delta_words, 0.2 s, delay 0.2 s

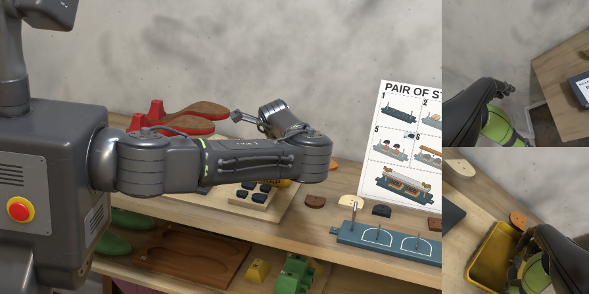R 175 744 1446, 0 100 0, 36 0 93, 16, tips 17 26 107, 17 68 108, 6 44 70, -10 40 63, -21 39 56. L -503 471 1475, 0 100 0, -18 0 -98, 96, tips 15 12 123, 21 -106 124, 4 -106 125, -13 -107 122, -28 -104 102. Base. Camera 768, 2 43 90, 100 -5 0

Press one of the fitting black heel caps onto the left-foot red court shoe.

R up 6 close 1t500500500i500500500m500499504r500500502l500500503 L right 0 B500500500
